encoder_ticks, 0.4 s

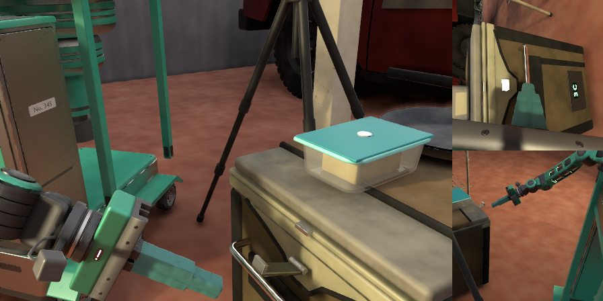R joints -39 97 25 53 -34 11 23, 588 732 462, -31 81 -50, 18 -46 -87, 0. Camera 975 880 821, -88 -28 -38, -30 96 -2
1606,3151,2332,2653,1663,2175,2308,0

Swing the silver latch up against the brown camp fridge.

1592,3163,2341,2624,1672,2184,2317,0
